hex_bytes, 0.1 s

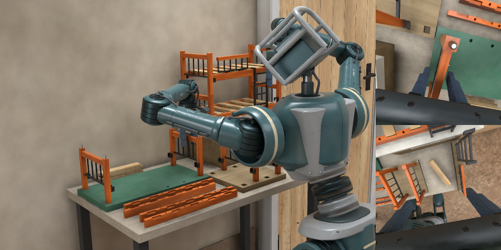R 345 284 1878, 0 100 -1, 79 0 61, 110. L -15 490 1789, -1 100 0, -79 0 -61, 34. Base. Camera 1406, -1 23 97, 100 4 0

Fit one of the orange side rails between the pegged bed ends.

8008008008008008000007FE8027577FE8027E4AFD800800800
